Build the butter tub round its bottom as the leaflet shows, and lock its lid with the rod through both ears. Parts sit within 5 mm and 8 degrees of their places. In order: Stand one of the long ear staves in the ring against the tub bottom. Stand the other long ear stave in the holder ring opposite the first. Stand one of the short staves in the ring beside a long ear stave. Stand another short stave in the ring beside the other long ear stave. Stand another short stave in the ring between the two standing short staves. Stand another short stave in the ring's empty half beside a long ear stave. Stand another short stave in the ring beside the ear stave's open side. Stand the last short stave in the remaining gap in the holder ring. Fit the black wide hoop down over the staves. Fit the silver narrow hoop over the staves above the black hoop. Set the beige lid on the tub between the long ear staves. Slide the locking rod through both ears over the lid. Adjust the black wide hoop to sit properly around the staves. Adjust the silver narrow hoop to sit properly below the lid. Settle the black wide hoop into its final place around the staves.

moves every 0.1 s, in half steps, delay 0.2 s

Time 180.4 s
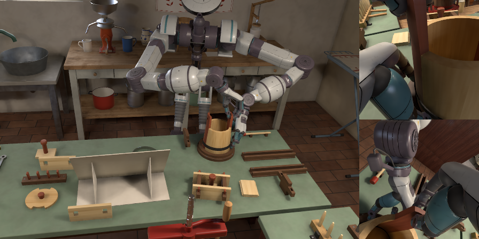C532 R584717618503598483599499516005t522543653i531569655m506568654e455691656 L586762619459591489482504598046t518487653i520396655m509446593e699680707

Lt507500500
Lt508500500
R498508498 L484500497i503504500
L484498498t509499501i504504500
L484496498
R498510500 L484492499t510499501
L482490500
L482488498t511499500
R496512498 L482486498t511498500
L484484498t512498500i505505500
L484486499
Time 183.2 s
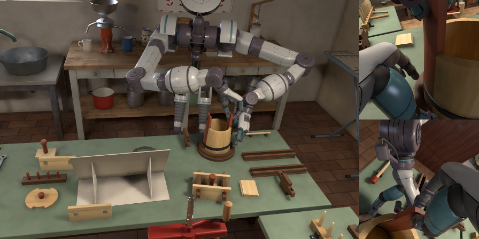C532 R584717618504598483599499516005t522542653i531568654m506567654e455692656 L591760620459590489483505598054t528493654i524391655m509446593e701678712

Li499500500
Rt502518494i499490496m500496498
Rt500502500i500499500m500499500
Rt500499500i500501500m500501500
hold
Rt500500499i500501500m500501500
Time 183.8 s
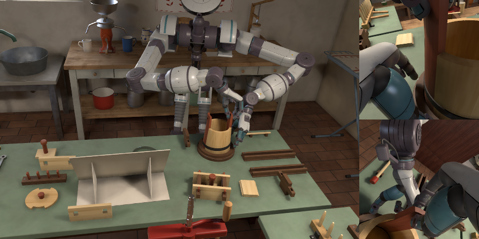C532 R584717618504598483599499516007t522541654i531569654m506568654e455692656 L591760620459590489483505598055t522494653i521391654m509446593e701678712

Rt500500499m500501500
Rt500496500i500504500m500505500
Rt500493500i500510500m500511500
R500498500t500490500i499514500m500513501
Rt500493500m500511501
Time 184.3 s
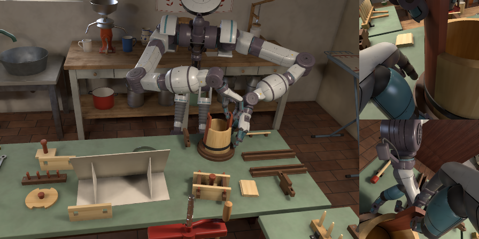C532 R584718618503598483599500516016t522537653i531573654m506573654e455692656 L591760620459590489483505598055t522494653i521391655m509446593e701678712

Rt500497500i499506500
hold
Rt500501500
hold
R500490500 L510496501
R500466500 L530490501
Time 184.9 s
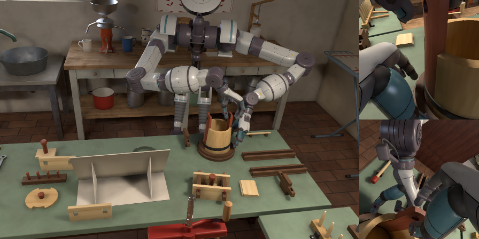C532 R584717618503598483599500516033t522531653i530584655m506584655e455691656 L591760620459590489483505598055t522494653i521391655m509446593e701678712

R490438499502504500500t500499500i500501500m500501500e493462493 L545472490
R471420495502514500500e476452496 L547448469
R445424487504526498500t500497500i500503500m500503500e450460507 L544428450
R416452480506538495500t500497500i500503500m500503500e424480521 L541420440
R393480474505548493500e405496535 L540420436
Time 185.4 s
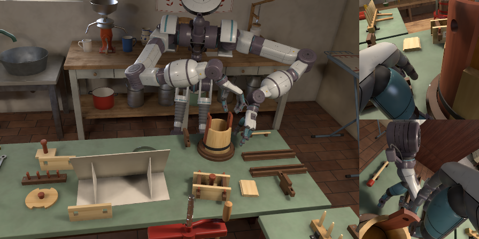C532 R579703617502599484600499507035t522530653i530586655m506586655e451683656 L600751615459590488483505598055t522494653i521391655m509446593e704672717

R385494471505552493500t500496500i500504500m500504500e398504544 L540418436500500498500
R387500472505552493500t500498500i500502500m500502500e402506549 L540418438495500488500
R389506474507552493500t500495500i500505500m500505500e409506553 L541418440485498473500
R389512474505552493500t500498500i500501500m500501500 L539416440478498462500
R387524474506550495500t500495500i500504500m500504500 L537420442476498458500
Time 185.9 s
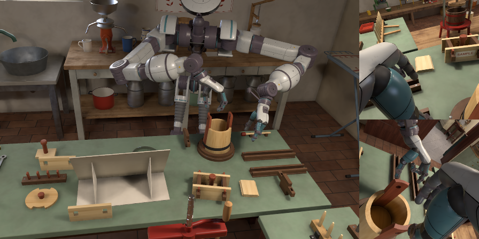C532 R552701610502599488593494464044t521526653i530590655m506590655e427684666 L611730599466593485484510598055t522494653i521391655m509446593e704666716

R391536474506550495500t500499500i500501500m500501500 L535422441476498456500e487484465
R395544476508548495500t500495500i500504500m500505500 L535422441476498456500e487486465
R399554475506548495500t500499500i500501500m500501500 L537422440476498460500e487488469
R403558477504546496500t500495500i500504500m500504499 L539422442481498468500
R408564479504544496500t500499500i500501500m500501499 L539426444486498479500
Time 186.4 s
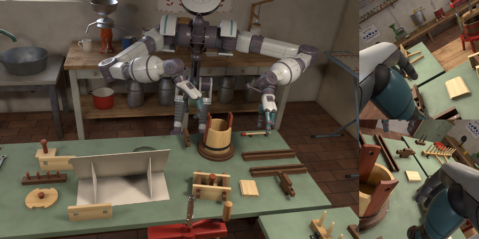C532 R527709605503600493572493431053t521522653i530594655m505595655e412687678 L620713585497595468490532594055t522494653i521391655m509446593e702663710

R408568480506544495500t500495500i500505500m500505500e457524554 L536436450
R408568479506544495500t500499500i500502500m500502500e461520552 L527454463498500496500
R408568478504544496500t500495500i500505500m500504500e466520549 L512476483
R408568479504544496500t500498500i500501500m500501500e472522547 L504494496
R408568479504544496500t500495500i500504500m500504500e476522542
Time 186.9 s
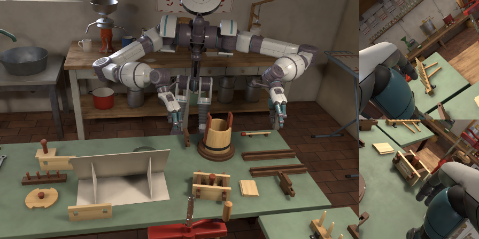C532 R502726598506600497536495407061t521518653i530599655m505599654e399694694 L629697572509592461494540592055t522494653i521391655m509446593e700661705

R408568479506544495500t501498500i500501500m500502500
R410572480506544497500t501495500i500505500m500505500
R416574482504542498500t500499500i500502500m500502500
R430580486504536498500t500496500i500505500m500505500
R445580489502528498500t500498500i500502500m500502500e498524520 L500500500
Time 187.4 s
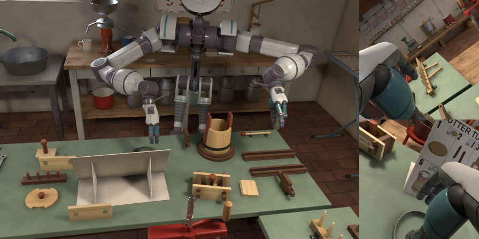C532 R481742594509600499502498400070t522513653i530603655m505603654e394699702 L629697572509591460494540591055t522494653i521391655m509446593e700661705

R463568493502520498500t500495500i500505500m500505500
R480548496500512500500t500493500i500507500m500506500
R492524499t500490500i500510500m500509500
R500508500t500491500i500508500m500509500
hold
